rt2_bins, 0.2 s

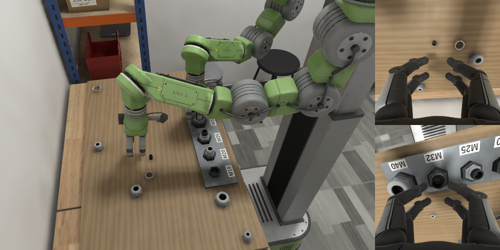R 369 -27 79, 0 0 -100, 18 98 0, 38, tips 18 -27 146, 18 28 146, -18 22 146, -18 -22 145. L 578 107 93, 8 -1 -100, 11 99 0, 35, tips 18 25 146, 18 -26 146, -18 -25 146, -18 26 146. Base. Camera 547 740 832, -14 -68 -72, -98 19 1

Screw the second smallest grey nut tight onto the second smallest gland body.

0 143 116 130 127 125 129 170 128 126 128 128 130 128 128 132 129 128 124 129 164 109 125 126 111 129 184 128 128 128 128 128 128 128 128 128 128 128 128 128 128 128
